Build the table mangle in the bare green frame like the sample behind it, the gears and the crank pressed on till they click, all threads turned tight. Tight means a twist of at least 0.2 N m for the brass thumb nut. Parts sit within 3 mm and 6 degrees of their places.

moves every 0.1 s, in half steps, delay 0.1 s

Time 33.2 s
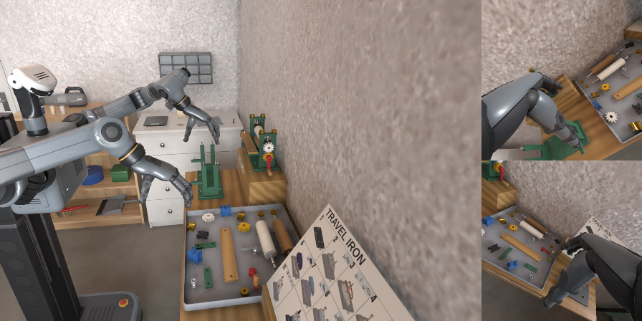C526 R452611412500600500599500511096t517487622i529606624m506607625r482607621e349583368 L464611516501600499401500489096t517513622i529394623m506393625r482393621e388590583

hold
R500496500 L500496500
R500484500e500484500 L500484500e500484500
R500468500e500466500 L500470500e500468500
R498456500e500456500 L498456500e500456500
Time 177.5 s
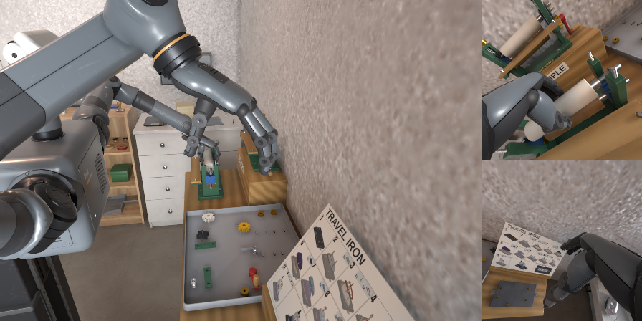C526 R496548347500600500598500479096t517487622i529606623m506607625r482607621e417546294 L464661569500600499401500486038t517481624i526427624m506427625r485427621e373565532

L500500498506502500500
L500504496506504500500
L500506496
L498508498
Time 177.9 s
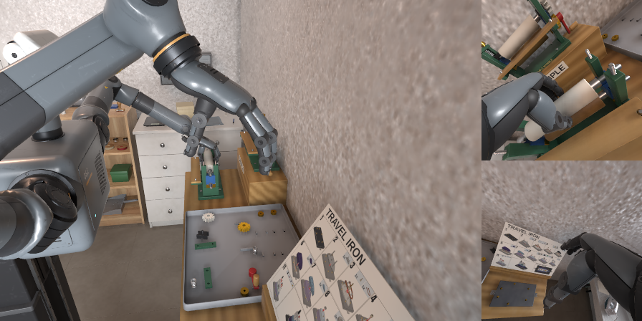C526 R496548347500600500598500479096t517487622i529606623m506607625r482607621e417546294 L464662569500600503401500487038t517481624i526427624m506427625r485427621e373565532

L498506500
L500504500
L500504498
L498504498
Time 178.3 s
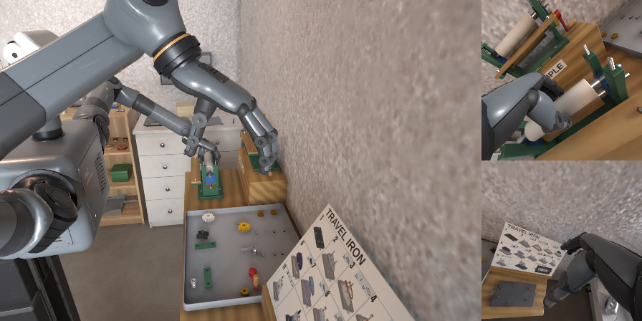C526 R496548347500600499598500479096t517487622i529606623m506607625r482607621e417546294 L464665569500600503401500487038t517481624i526427624m506427625r485427621e374567532

hold
L500496498
L500496500
L500496500
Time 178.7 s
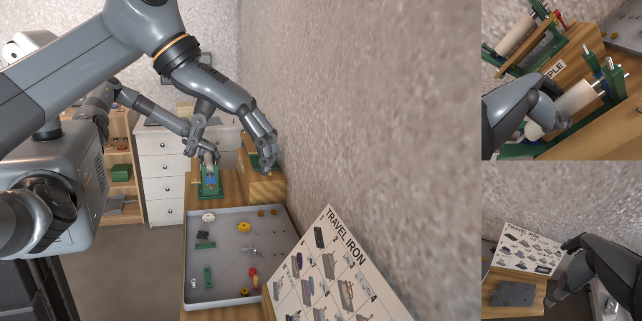C526 R496548347500600500598500479096t517487622i529606623m506607625r482607621e417546294 L464665568500600503401500487038t517481624i526427624m506427625r485427621e374567532

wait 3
L500500500t501480495i500510498m500507498r500503499
Lt500492499i500504500m500503500r500501500
Lt500501500i500499500m500499500r500499500
Lt500501500i500499500m500499500r500499500
Lt500501500i500498500m500498500r500498500
Lt500502500i500498500m500498500r500497500
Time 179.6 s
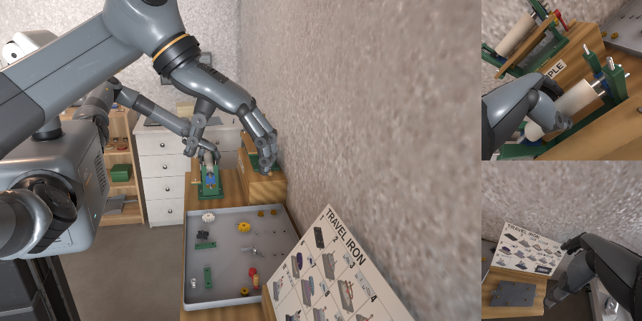C526 R496548347500600500598500479096t517487622i529606623m506607625r482607621e417546294 L465665569500600503401501487042t517483624i526425625m506425625r485425621e374567533

Lt500505500i500495500m500495500r500495500
Li501495500m500495500
Lt500503500i500497500m500496499
Lt501500500
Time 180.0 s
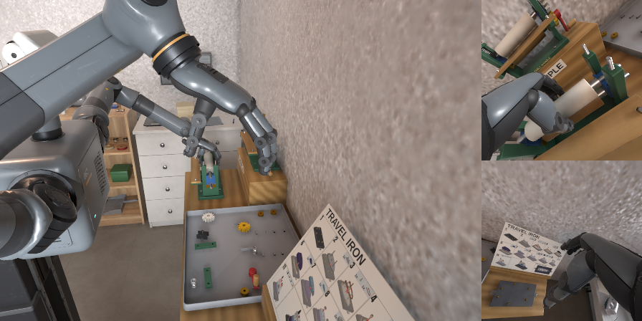C526 R496548347500600500598500479096t517487622i529606623m506607625r482607621e417546294 L464665569500600503401501487051t517487624i527420625m506421625r485421621e374567533

Lt500499500
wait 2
L498484500
L500464498
L500438492500504500500
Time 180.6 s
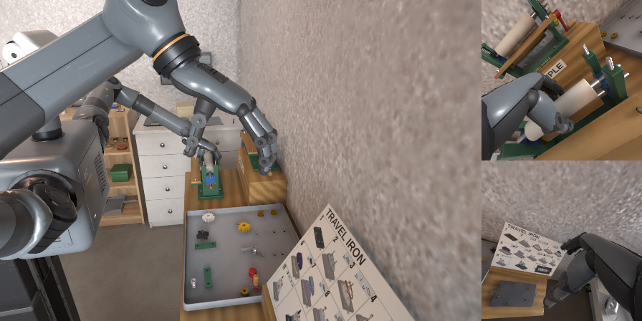C526 R496548347500600500598500479096t517487622i529606623m506607625r482607621e417546294 L464664569500600503401500487051t517487624i527420625m506419624r484420621e373566532

L499422480502512500500t500497500i500503500m500503500r500503500
L500420452504526500500t500495500i500505500m500505500r500505500
L499432422504540502500t500495500
L500442406504550502500t500495500i500505500m500505500r500505500
